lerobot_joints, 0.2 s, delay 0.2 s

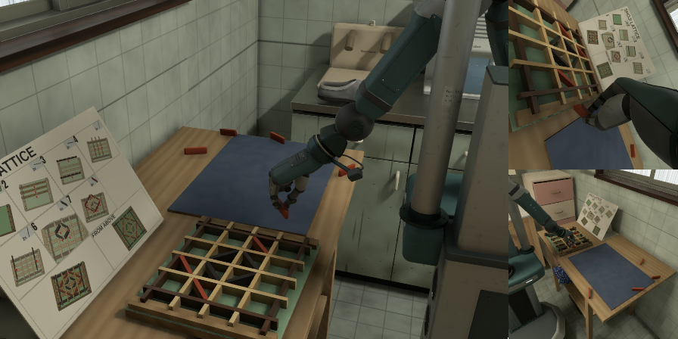R joints -98 12 136 -12 -22, -8 456 88, 21 17 -96, -44 90 7, 0, tips 15 39 124, 16 57 125, 6 41 64. Torso joints 545. Base. Camera -962 267 662, 86 23 -45, 26 -96 1
{"j1.pos": -98.2, "j2.pos": 12.4, "j3.pos": 136.0, "j4.pos": -11.8, "j5.pos": -22.3, "grip.pos": 0, "thumb_x.pos": 15.3, "thumb_y.pos": 38.6, "thumb_z.pos": 124.2, "index_x.pos": 16.4, "index_y.pos": 56.8, "index_z.pos": 125.3, "middle_x.pos": 5.6, "middle_y.pos": 40.9, "middle_z.pos": 63.6, "t1.pos": 545.4, "forward.pos": 0.0, "left.pos": 0.0, "turn_left.pos": 0.0}

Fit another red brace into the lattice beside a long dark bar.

{"j1.pos": -98.2, "j2.pos": 12.3, "j3.pos": 136.1, "j4.pos": -11.8, "j5.pos": -22.2, "grip.pos": 0, "thumb_x.pos": 16.0, "thumb_y.pos": 47.7, "thumb_z.pos": 121.5, "index_x.pos": 17.8, "index_y.pos": 47.3, "index_z.pos": 122.1, "middle_x.pos": 5.7, "middle_y.pos": 40.7, "middle_z.pos": 62.9, "t1.pos": 545.4, "forward.pos": -82.2, "left.pos": -2.7, "turn_left.pos": 4.0}
